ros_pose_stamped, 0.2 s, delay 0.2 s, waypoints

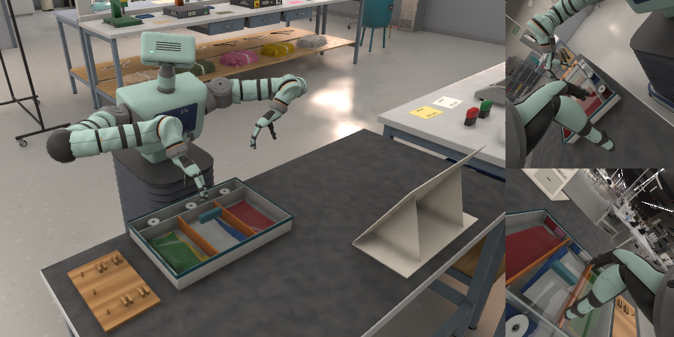R 524 -179 157, 2 4 -100, 100 -2 1, 81, tips 13 -10 103, 18 89 104, 3 89 106. L 463 157 191, 0 0 -100, 3 100 0, 81, tips 13 11 103, 18 -90 104, 3 -89 105. Base. Camera 1462 -756 856, -66 57 -50, 65 76 0
right_pose: {position: {x: 0.5242, y: -0.1791, z: 0.1570}, orientation: {x: -0.714, y: -0.700, z: -0.018, w: 0.008}}
right_gripper: {position: 0.0806}
right_thumb: {thumb_x: 0.0126, thumb_y: -0.0105, thumb_z: 0.1030}
right_index: {index_x: 0.0183, index_y: 0.0891, index_z: 0.1042}
right_middle: {middle_x: 0.0032, middle_y: 0.0890, middle_z: 0.1056}
left_pose: {position: {x: 0.4627, y: 0.1567, z: 0.1909}, orientation: {x: 0.017, y: 1.000, z: -0.001, w: 0.002}}
left_gripper: {position: 0.0806}
left_thumb: {thumb_x: 0.0127, thumb_y: 0.0105, thumb_z: 0.1032}
left_index: {index_x: 0.0177, index_y: -0.0896, index_z: 0.1040}
left_middle: {middle_x: 0.0031, middle_y: -0.0893, middle_z: 0.1054}
base: {forward: 0.0000, left: 0.0000, turn_left: 0.000}

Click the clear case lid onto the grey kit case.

right_pose: {position: {x: 0.4904, y: -0.2028, z: 0.1970}, orientation: {x: -0.694, y: -0.720, z: -0.008, w: 0.003}}
right_thumb: {thumb_x: 0.0127, thumb_y: -0.0102, thumb_z: 0.1037}
right_index: {index_x: 0.0182, index_y: 0.0890, index_z: 0.1042}
right_middle: {middle_x: 0.0032, middle_y: 0.0892, middle_z: 0.1055}
left_pose: {position: {x: 0.4552, y: 0.1633, z: 0.2029}, orientation: {x: 0.017, y: 1.000, z: -0.004, w: -0.003}}
left_thumb: {thumb_x: 0.0124, thumb_y: 0.0109, thumb_z: 0.1036}
left_index: {index_x: 0.0177, index_y: -0.0896, index_z: 0.1042}
left_middle: {middle_x: 0.0032, middle_y: -0.0896, middle_z: 0.1053}
base: {forward: -0.0003, left: 0.0002, turn_left: 0.000}
